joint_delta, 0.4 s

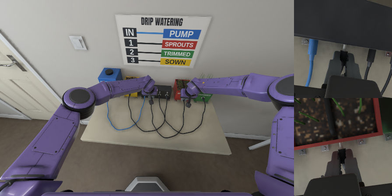R joints 118 30 29 86 95 40 -139, 636 -263 54, 37 -1 -93, -9 -100 -2, 12. L joints 93 2 65 57 78 59 -142, 657 -34 54, 36 -17 -92, -10 -99 14, 12. Torso joints 778. Base. Head 0 49. Camera 128 0 642, 66 0 -75, 0 -100 0

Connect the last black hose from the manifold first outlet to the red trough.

R487497507479505500489488 L489485505461509504473488 B500500500 E500500
